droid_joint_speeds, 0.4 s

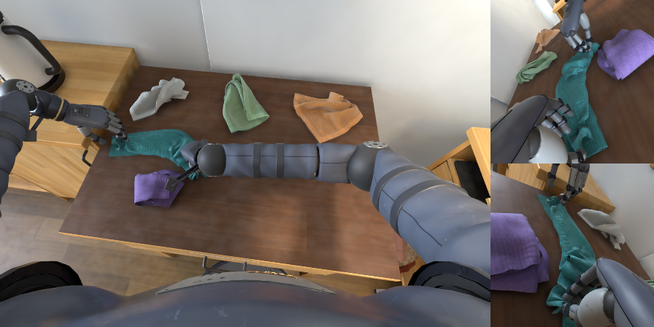R joints 50 6 -92 89 19 -60 58, 437 145 816, 1 2 -100, 79 61 2, 0, tips 15 37 125, 21 52 126, 5 51 125, -13 47 122, -28 49 109. L joints 33 46 -22 58 88 -85 -91, 520 412 848, 0 -2 -100, -19 98 -2, 43, tips 15 -24 124, 21 -96 125, 4 -70 125, -13 -70 121, -28 -72 109. Torso joints 765. Base. Head 0 62. Camera 114 0 1457, 47 0 -88, 0 -100 0

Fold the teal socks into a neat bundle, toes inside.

[0.10, -0.04, 0.06, 0.00, 0.21, -0.09, -0.12, 1.00, 0.000, 0.000, 0.000, 0.000, 0.000, 0.000, 0.000, 0.000, 0.000, 0.000, 0.000, 0.000, 0.000, 0.000, 0.000, -0.01, 0.00, 0.00, 0.01, 0.00, 0.00, 0.00, 0.55, 0.000, 0.000, 0.000, 0.000, 0.000, 0.000, 0.000, 0.000, 0.000, 0.000, 0.000, 0.000, 0.000, 0.000, 0.000, 0.000, 0.000, 0.000, 0.000, 0.00, 0.00]
